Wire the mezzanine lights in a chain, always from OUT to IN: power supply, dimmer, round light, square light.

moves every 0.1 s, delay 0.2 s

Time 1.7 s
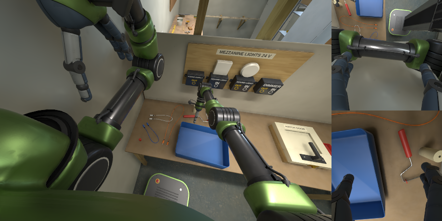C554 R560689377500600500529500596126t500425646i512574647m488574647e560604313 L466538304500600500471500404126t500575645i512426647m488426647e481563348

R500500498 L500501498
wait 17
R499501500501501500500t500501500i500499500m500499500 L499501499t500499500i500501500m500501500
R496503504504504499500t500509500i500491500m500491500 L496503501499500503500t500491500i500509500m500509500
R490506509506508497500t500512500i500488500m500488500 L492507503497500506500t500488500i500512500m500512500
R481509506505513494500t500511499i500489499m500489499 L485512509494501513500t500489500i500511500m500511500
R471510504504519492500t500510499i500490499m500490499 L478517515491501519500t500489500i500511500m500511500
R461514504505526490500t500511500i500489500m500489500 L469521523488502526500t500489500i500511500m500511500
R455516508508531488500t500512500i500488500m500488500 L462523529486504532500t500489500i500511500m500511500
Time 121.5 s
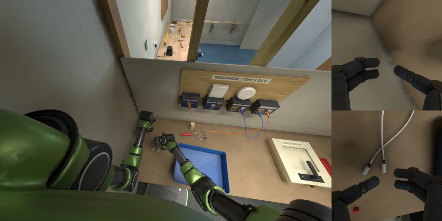C554 R485739325501600497593498463024t500479629i512520631m488520631e543656248 L452708354455583534558556440024t500521630i512480631m488480631e449659262

R498533498498504502500
R500523498
R500515499
R500509499
R500505499
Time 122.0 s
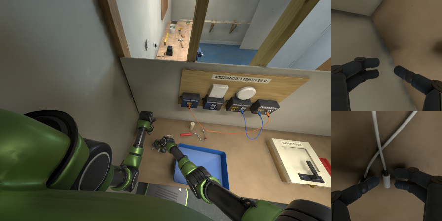C554 R484755324496600492590500455024t500479629i512520631m488520631e537652258 L452708354455583534558556440024t500521630i512480631m488480631e450659262

Rt500499501
hold
Rt500499502
Ri500500501
Rt500502502i500496501m500496500
Rt500504501m500495500
Ri500495500m500495500
Rt500504500i500495500m500495500
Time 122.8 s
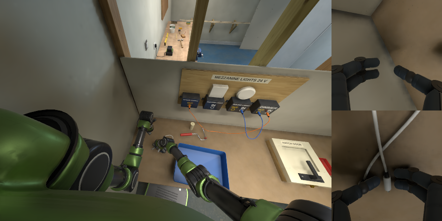C554 R484756325496600493590501455022t500480629i512520630m488519631e537652260 L452708354455583534558556440024t500521630i512480631m488480631e449659262

Rt500504501i500495500m500495500
Rt500504501i500495500m500495500
Rt500504501i500495500m500495500
Rt500498501i500495500m500501500
Rt500503499i500498499m500497498
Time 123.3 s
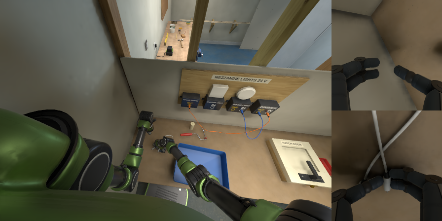C554 R484756325496600493590501455008t500486629i512512630m488512631e537651260 L452708354455583534558556440024t500521630i512480631m488480631e449659262

Rt500510494i500494496m500492495
Rt500516489i500490493m500487492
Rt500517488i500488492m500486492
hold
R501500498t500515490
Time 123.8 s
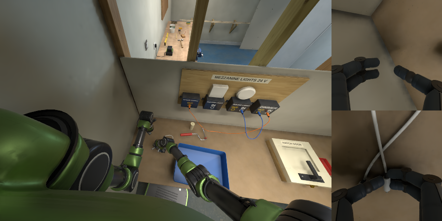C554 R484756325496600493590500455004t500488627i512510629m488511630e537651260 L452708354455583534558556440024t500521630i512480631m488480631e449659262

R501497498
R502490499
R504483500 L501501498
R511475500 L503504495499501499500
R518470501499499501500 L505509491497502498500
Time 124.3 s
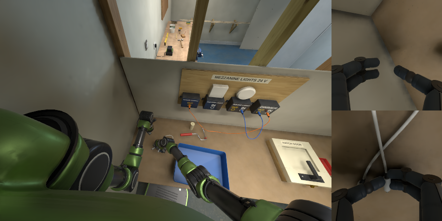C554 R484755324496600492590500456003t500489627i512509629m488511630e537652258 L452708354455583534558556440024t500521630i512480631m488480631e449659262

R528465503498499501500 L510516483494504496500
R535463506498500501500 L515524476492505494500
R540462510498500501500 L520532468489507492500
R542462514497500501500 L524538462487509490500
R542463518496500500500 L526540459486510489500
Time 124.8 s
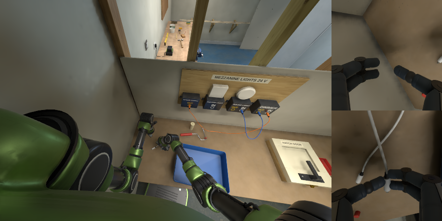C554 R493742326495599491590501456003t500489627i512509629m488511630e545656250 L455712350460586531557550435024t500521630i512480631m488480631e449659260

R540465521 L526541458486510489500
R536469522497500499500 L524537462487509489500
R530474520497500499500 L520532467488508491500
R522481515 L515524475491505493500
R515488510498501499500 L510517483494504495500
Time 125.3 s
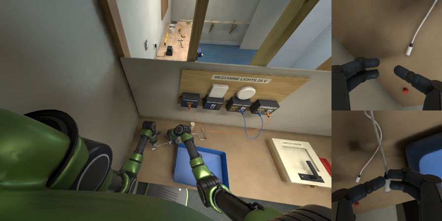C554 R510726333494599487590500456003t500489627i512509629m488511630e549656250 L466729333477596517553527420024t500521630i512480631m488480631e448659255

R508493505 L506510490
hold
hold
hold
hold
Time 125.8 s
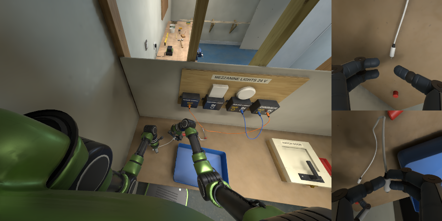C554 R517720338495599484589498455003t500489627i512509629m488511630e550655254 L471736325484598509550516415024t500521630i512480631m488480631e447659255

hold
hold
R499501499
hold
hold
R500501500
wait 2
R500501499 L501507500498500499500
L502516500495501498500
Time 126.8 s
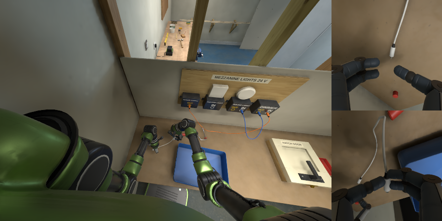C554 R516720338495599484589497455003t500489627i512509629m488511630e550655255 L471736325485598509550516415024t500521630i512480631m488480631e447659255

L503528500492502496500
L504537501490503494500
L504539500491503495500
L503535500494502496500
L502527499497501498500
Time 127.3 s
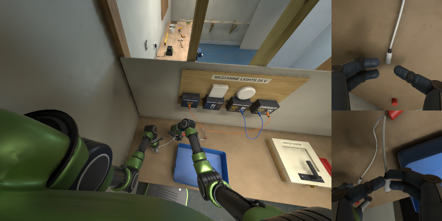C554 R516720338495599484589498455003t500489627i512509629m488511630e550655255 L472746325490599500548505413024t500521630i512480631m488480631e449659261

L500520499
L500513499
L500508499
hold
L500504500
